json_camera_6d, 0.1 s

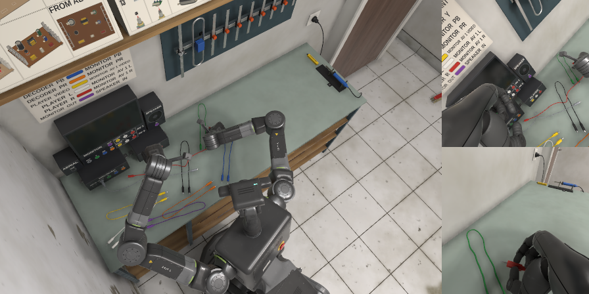R -51 -91 1760, -39 5 92, 74 -58 34, 1, tips 17 35 106, 18 56 108, 6 45 63, -10 43 56, -22 42 51. L -230 59 1272, -6 45 89, 35 85 -40, 8, tips 18 -30 106, 18 -63 107, 6 -44 74, -10 -40 66, -22 -39 60. Base. Camera 1604, 6 -44 -89
{"right": {"position": [-0.051, -0.091, 1.760], "rotation": [-0.555, -0.810, -0.192, 0.736, -0.585, 0.342], "gripper": 0.001, "thumb": [0.017, 0.035, 0.106], "index": [0.018, 0.056, 0.108], "middle": [0.006, 0.045, 0.063], "ring": [-0.010, 0.043, 0.056], "little": [-0.022, 0.042, 0.051]}, "left": {"position": [-0.230, 0.059, 1.272], "rotation": [0.934, -0.292, 0.207, 0.353, 0.846, -0.399], "gripper": 0.008, "thumb": [0.018, -0.030, 0.106], "index": [0.018, -0.063, 0.107], "middle": [0.006, -0.044, 0.074], "ring": [-0.010, -0.040, 0.066], "little": [-0.022, -0.039, 0.060]}, "base": [0.000, 0.000, 0.000]}

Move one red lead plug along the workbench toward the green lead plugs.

{"right": {"position": [-0.033, -0.088, 1.807], "rotation": [-0.503, -0.848, -0.168, 0.786, -0.529, 0.320], "gripper": 0.000, "thumb": [0.018, 0.040, 0.104], "index": [0.020, 0.051, 0.105], "middle": [0.006, 0.044, 0.063], "ring": [-0.010, 0.043, 0.056], "little": [-0.021, 0.041, 0.051]}, "left": {"position": [-0.230, 0.059, 1.272], "rotation": [0.934, -0.292, 0.207, 0.354, 0.846, -0.400], "gripper": 0.009, "thumb": [0.018, -0.030, 0.106], "index": [0.018, -0.064, 0.108], "middle": [0.007, -0.044, 0.074], "ring": [-0.010, -0.040, 0.067], "little": [-0.021, -0.039, 0.060]}, "base": [0.000, 0.000, 0.000]}
